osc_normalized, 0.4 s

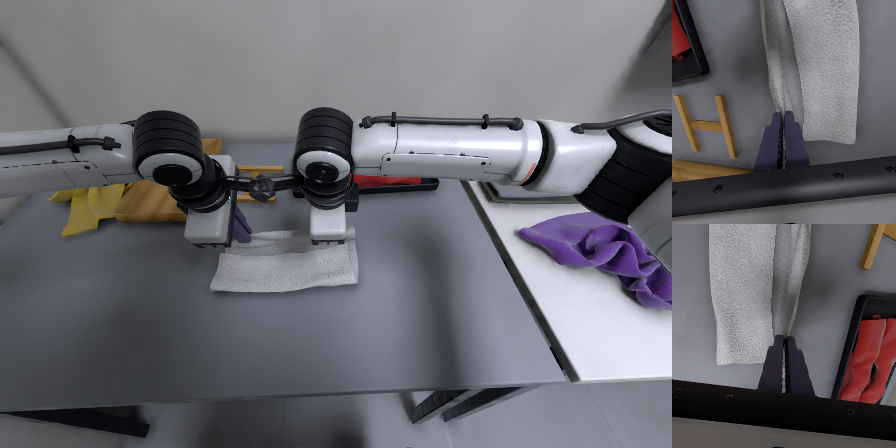R 492 14 60, 33 1 -94, 94 3 33, 5. L 487 177 59, 34 1 -94, -94 -3 -34, 5. Base. Head 0 48. Camera 149 0 466, 67 0 -74, 0 -100 0

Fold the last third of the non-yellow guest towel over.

[-0.133, -0.010, -0.057, 0.007, -0.255, 0.001, 0.91, -0.132, -0.003, -0.058, 0.009, -0.252, -0.001, 0.91, 0.000, 0.000, 0.000, 0.000, 0.000]
